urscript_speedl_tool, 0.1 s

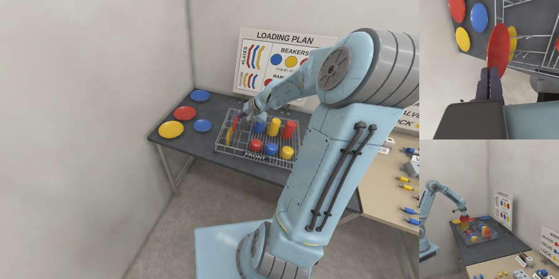R 132 445 555, -49 78 39, 82 56 -11, 2. Base. Camera 679, 0 73 68, 100 0 0

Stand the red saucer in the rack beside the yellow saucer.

speedl(in_tool([-0.005, 0.011, 0.015, 0.04, 0.04, 0.03]), a=5)
rq_move(255)
set_base([0.000, 0.000, 0.00])
